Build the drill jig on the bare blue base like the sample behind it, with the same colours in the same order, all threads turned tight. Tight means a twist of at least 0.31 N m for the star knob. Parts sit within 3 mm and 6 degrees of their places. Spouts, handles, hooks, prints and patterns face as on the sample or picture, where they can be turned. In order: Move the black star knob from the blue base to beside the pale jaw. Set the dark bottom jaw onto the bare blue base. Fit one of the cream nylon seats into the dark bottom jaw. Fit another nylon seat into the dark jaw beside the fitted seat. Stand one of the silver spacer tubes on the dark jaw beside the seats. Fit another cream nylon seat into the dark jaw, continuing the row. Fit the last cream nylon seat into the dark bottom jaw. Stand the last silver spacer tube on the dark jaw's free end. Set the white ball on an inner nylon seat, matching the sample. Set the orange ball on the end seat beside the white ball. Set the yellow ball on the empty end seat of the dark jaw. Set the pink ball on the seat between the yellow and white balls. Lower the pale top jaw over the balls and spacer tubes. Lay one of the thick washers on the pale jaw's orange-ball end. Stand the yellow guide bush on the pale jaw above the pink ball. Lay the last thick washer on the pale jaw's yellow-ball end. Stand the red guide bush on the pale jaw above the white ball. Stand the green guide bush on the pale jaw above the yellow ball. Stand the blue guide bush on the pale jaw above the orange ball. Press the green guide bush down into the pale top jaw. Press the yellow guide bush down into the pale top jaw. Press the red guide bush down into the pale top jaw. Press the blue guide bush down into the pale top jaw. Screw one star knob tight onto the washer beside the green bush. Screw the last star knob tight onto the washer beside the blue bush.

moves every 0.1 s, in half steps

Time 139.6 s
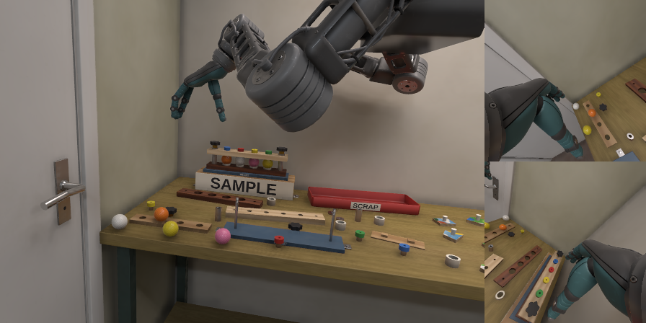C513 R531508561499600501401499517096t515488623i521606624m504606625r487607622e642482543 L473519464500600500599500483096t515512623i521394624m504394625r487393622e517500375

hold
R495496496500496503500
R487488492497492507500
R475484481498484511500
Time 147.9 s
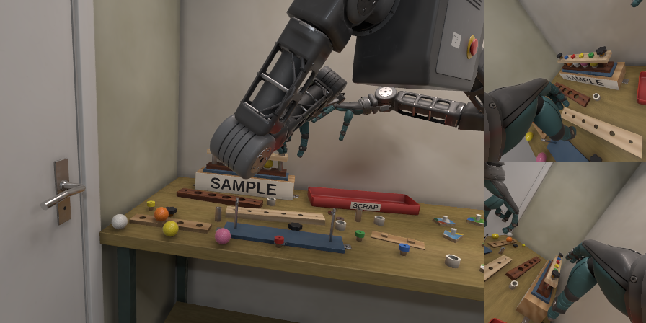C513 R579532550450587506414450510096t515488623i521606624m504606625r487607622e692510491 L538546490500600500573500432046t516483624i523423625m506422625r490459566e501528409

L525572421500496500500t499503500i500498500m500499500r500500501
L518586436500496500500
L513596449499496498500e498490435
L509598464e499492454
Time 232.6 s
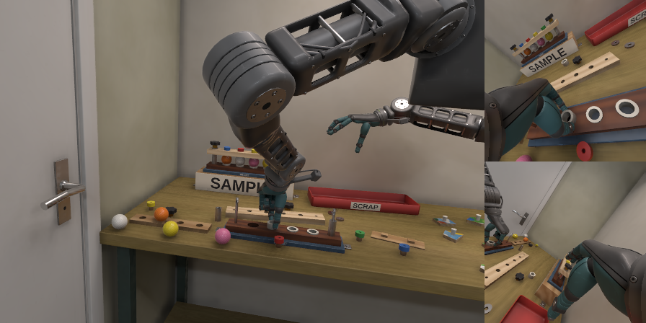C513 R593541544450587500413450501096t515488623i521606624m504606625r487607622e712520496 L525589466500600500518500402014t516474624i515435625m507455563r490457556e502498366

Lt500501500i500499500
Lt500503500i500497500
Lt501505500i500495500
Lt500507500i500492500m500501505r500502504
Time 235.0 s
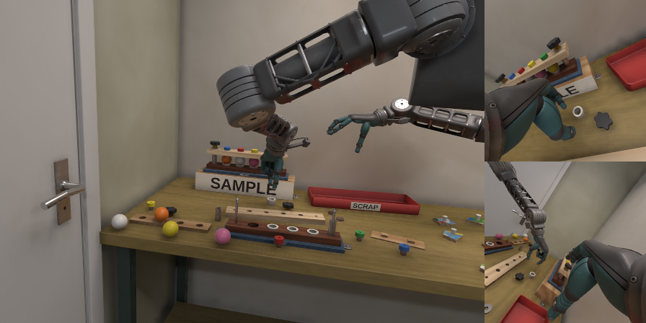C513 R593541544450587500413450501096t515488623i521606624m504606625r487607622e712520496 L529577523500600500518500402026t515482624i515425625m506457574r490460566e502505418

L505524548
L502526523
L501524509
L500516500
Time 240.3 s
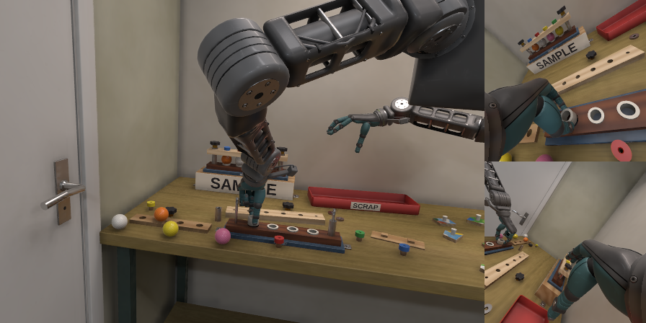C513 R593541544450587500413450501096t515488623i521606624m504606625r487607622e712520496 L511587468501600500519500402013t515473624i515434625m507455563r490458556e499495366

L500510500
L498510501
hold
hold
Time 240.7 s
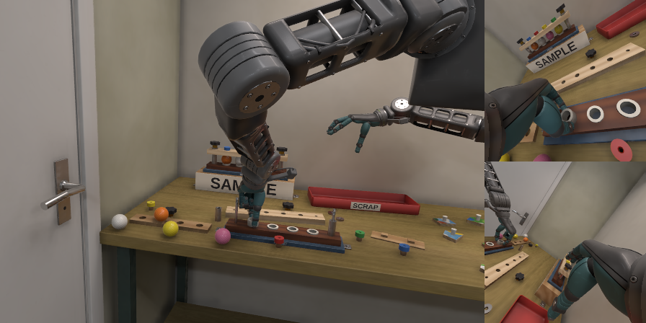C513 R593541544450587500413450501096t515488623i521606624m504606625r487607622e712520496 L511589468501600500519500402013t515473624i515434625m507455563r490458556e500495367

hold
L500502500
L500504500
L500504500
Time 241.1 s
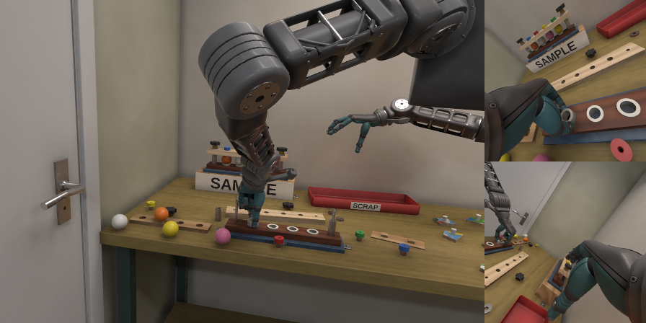C513 R593541544450587500413450501096t515488623i521606624m504606625r487607622e712520496 L511589468501600500519500402013t515473624i515434625m507455563r490458556e500496367

Lt501482494i502518494r500499500
L502502499t501494499i501506499r500499500
Lt500501500i500499500r500501500
Lt500503500i501497500r500501500
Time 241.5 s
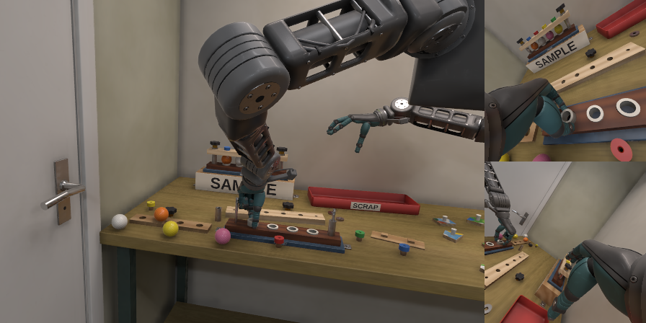C513 R593541543450587500413450501096t515488623i521606624m504606625r487607622e712520496 L511589468500600500519500402016t516475624i515433625m507455563r490458556e500496367

Lt500504500i500495500
Lt500507500i500491500m500501505r500501504
Lt500507500i500490501m500500506r500501505
Li500491501m500500506r500501505
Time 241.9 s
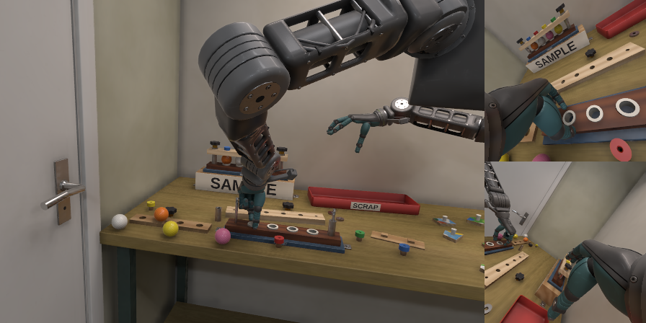C513 R593541543450587500413450501096t515488623i521606624m504606625r487607622e712520496 L511589468501600500519500402027t515482624i515424625m507456568r490459560e500496367

Lt500502500m500500506r500501506
Lt500499500i500501500
L498496501i500503500m499500503
L498478501502496499500r500500501
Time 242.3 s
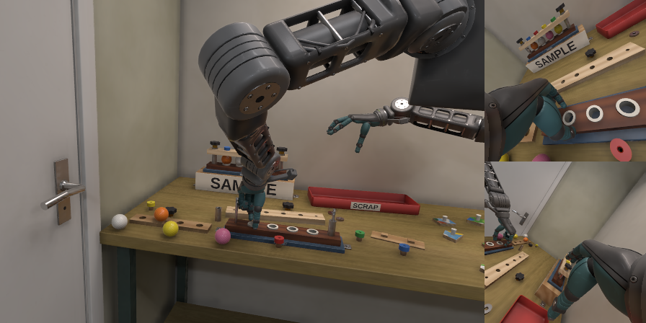C513 R593541544450587500413450501096t515488623i521606624m504606625r487607622e712520496 L511589468501600500519500402027t515482624i515423626m506456573r490460565e500496367

L497456502502492496500t500495500i500505500m500500501r500500501
L487430509503482493500i500506500
L474414518505474489500
L454418535506470488500t500495499i500507498r500500499
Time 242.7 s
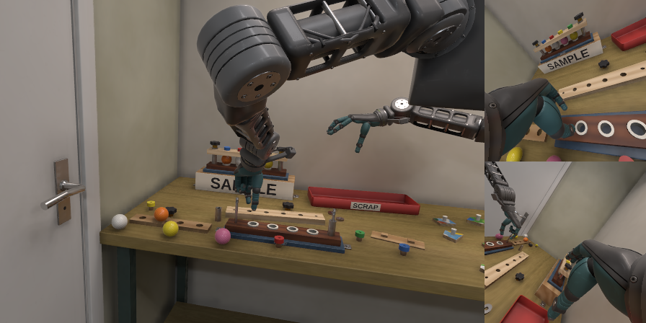C513 R593541544450587500413450501096t515488623i521606624m504606625r487607622e712520496 L508575471506600504532502405020t515478624i516429626m506456574r490460566e499491363

L435436551505468487500t500499500i500501500r500499500e485480520
L420464564505468487500r500499500e481494543
L416486569505470487500r500500501e482506554
L425516560506472488500e489522554
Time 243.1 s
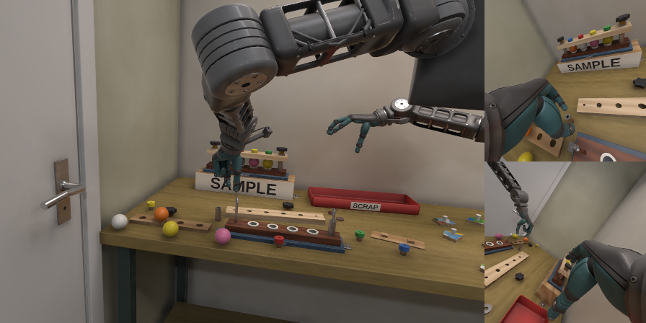C513 R593541544450587500413450501096t515488623i521606624m504606625r487607622e712520496 L493568483514599510551501414019t515477624i516430626m506456574r490459566e496490370

L438532551505474489500e494528551
L459548532504478492500e502534538
L477550516504482495500e506532525
L492544503502488496500
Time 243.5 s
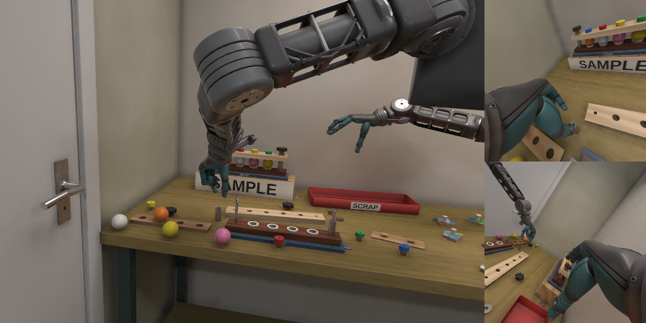C513 R593541544450587500413450501096t515488623i521606624m504606625r487607622e712520496 L485577489518597515563500422019t515477624i516430626m506456574r490460567e496495378

L498532501502494499500
L500518500
L500510500
hold
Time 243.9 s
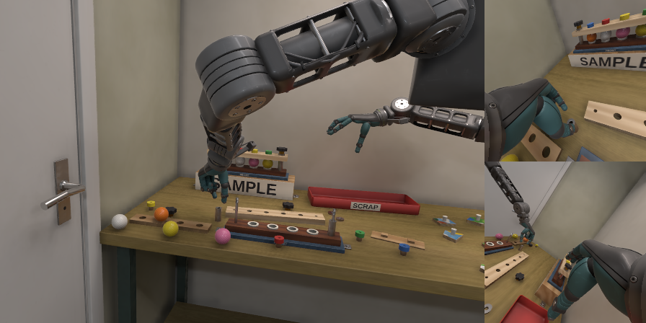C513 R593541543450587500413450501096t515488623i521606624m504606625r487607622e712520496 L485581489518597515564500423019t515477624i516430626m506456574r490460567e497498379

hold
L500500500
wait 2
L502516499
L502532499499500498500
L503544498
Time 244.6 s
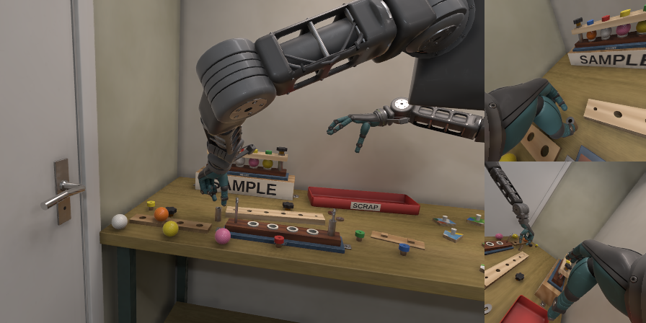C513 R593541544450587500413450501096t515488623i521606624m504606625r487607622e712520496 L485583489518597515564500423019t515477624i516430626m506456574r490460567e497499380

L500542500t500495500i500506500
L500536500
L500524500i500506499
L500512500t500496500i500506499
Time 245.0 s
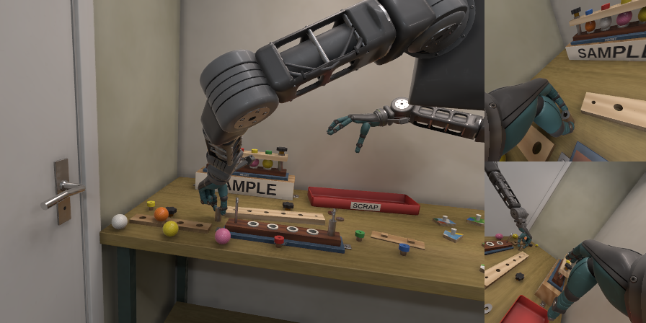C513 R593541544450587500413450501096t515488623i521606624m504606625r487607622e712520496 L486591489519597515564499423012t515472624i516435626m506456574r490460567e499503382

Lt500496500i500505500
L500502500
Lt500498499i500502499r500500499
L500502500t500491498i501509497m500500498r500500497
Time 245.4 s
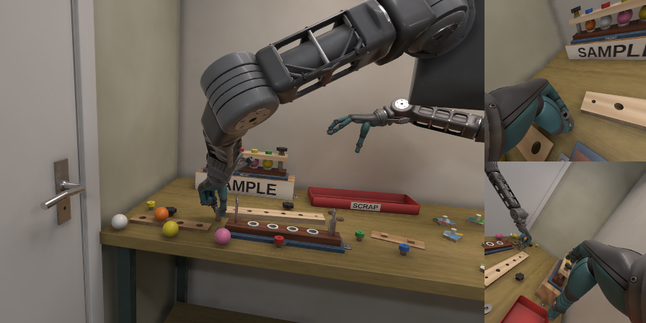C513 R593541544450587500413450501096t515488623i521606624m504606625r487607622e712520496 L485591489519597515564499423008t516470624i516439626m506456574r490460566e499503382

Lt501484495i502515494m500500497
Lt501482494i503516494m500500497r500500497
Lt502482494i503517494m500500497r500500497
Lm500500497r500500497
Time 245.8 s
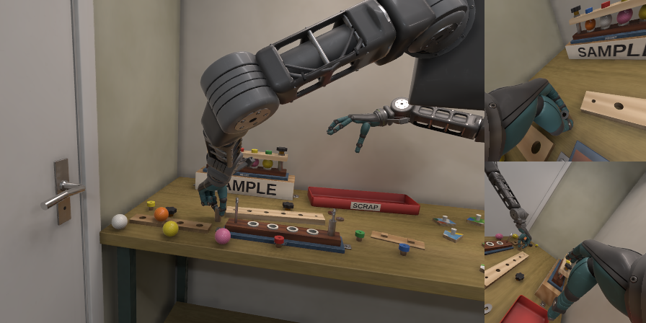C513 R593541544450587500413450501096t515488623i521606624m504606625r487607622e712520496 L486592489519597515564499423004t515468624i516441625m507456571r490460562e499503382

Lm500500497r500500497
Lm500500497r500500497
L500490500
L500472500m500500497r500499497
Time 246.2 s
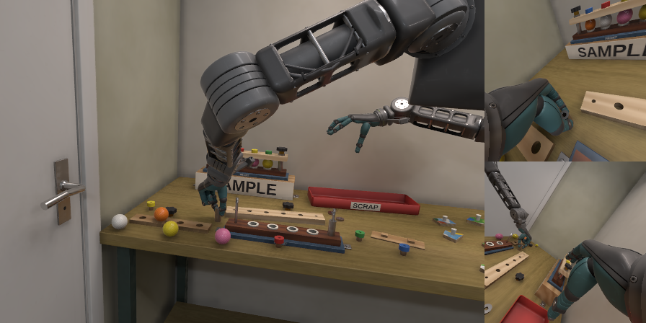C513 R593541544450587500413450501096t515488623i521606624m504606625r487607622e712520496 L486592489519597515564499423004t515468624i516441625m507456567r490460559e499503382

L502448499502500499500
L502426496m500500497e487462475
L507410490m500499498r500499499e487454468
L512404482501498502500e491452460
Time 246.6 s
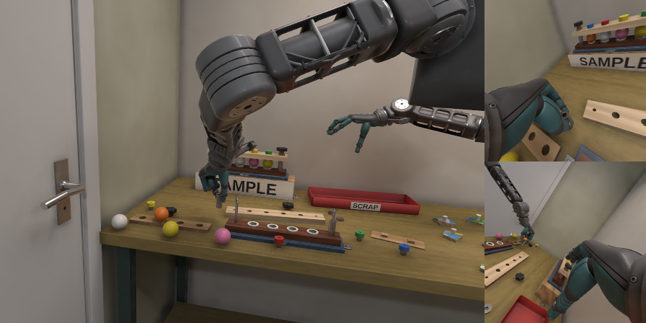C513 R593541544450587500413450501096t515488623i521606624m504606625r487607622e712520496 L486578488519597516564500423005t515468624i516441625m507455564r490458556e497497377

L522410469
L534420454t502480493i503519492m500500499r499499500
L541440444502500499500t503478492i504521491
L543462440t503477491i504522490
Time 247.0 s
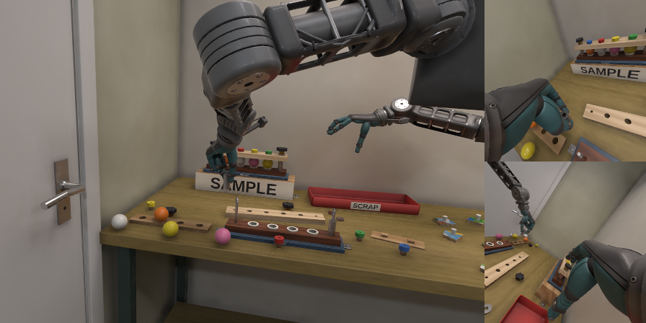C513 R593541544450587500413450501096t515488623i521606624m504606625r487607622e712520496 L492562480518597517565501424004t515467624i519441625m507455563r489457556e498488365

L541488447t503476491i501524489
L532504458t506478492
L522516472t509479492
L510520486
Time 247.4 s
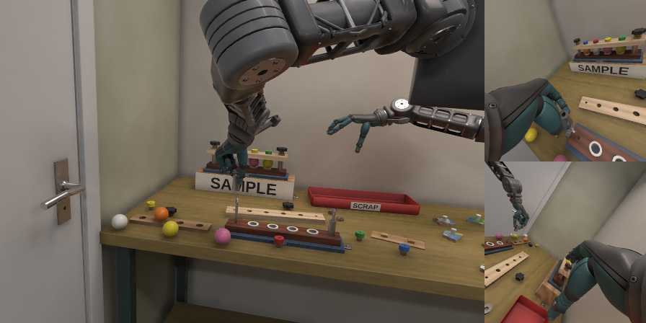C513 R593541544450587500413450501096t515488623i521606624m504606625r487607622e712520496 L499561471518597517565501424003t512466623i519442625m507455562r489457556e501486357

L502518496t509477491
L498512501
hold
hold
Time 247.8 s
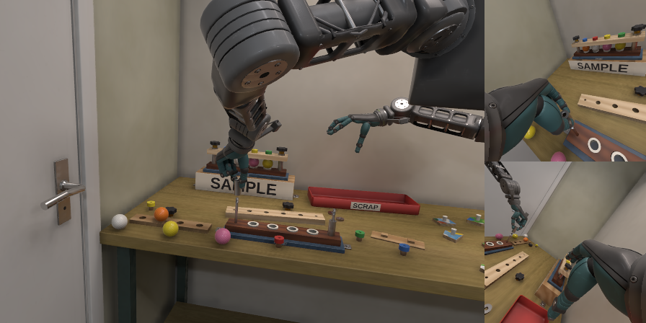C513 R593541544450587500413450501096t515488623i521606624m504606625r487607622e712520496 L499564470518597517565501424004t517467624i519442625m507455562r489457556e501487357

Lt503480493i501520492
Lt502487496i499513495r500500499
Lt502490497i499510496
Li501510497
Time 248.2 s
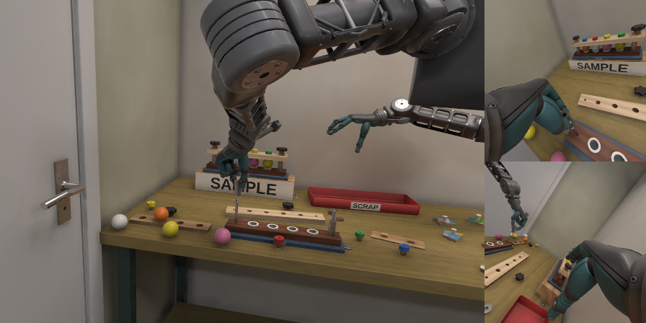C513 R593541544450587500413450501096t515488623i521606624m504606625r487607622e712520496 L499564470518597517565501424005t518468624i516441625m507455562r489457556e501487357

L502504499497500507500
L503506498496500512500t500490497
L504508499498500511500
L500508500
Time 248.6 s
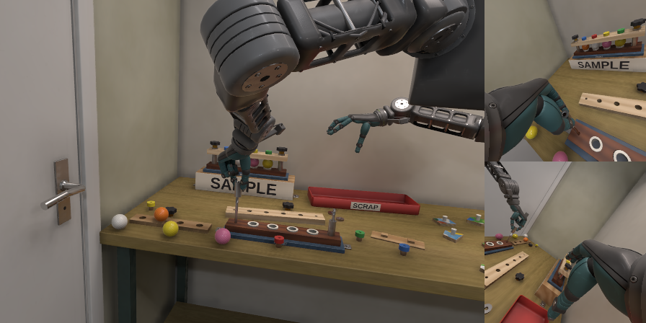C513 R593541544450587500413450501096t515488623i521606624m504606625r487607622e712520496 L499565470513598515565503424005t519467624i516440625m507455562r489457555e501488358

L497510500
L499510498t499490497
L500512500
L500510500
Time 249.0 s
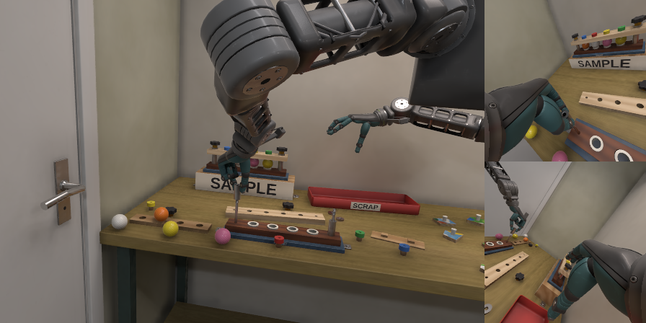C513 R593541544450587500413450501096t515488623i521606624m504606625r487607622e712520496 L499567470512598515565504424005t518467624i516440625m507455562r489457555e501489358

L500510500
L500510500
L501510502
L501510502t499491498i502512496
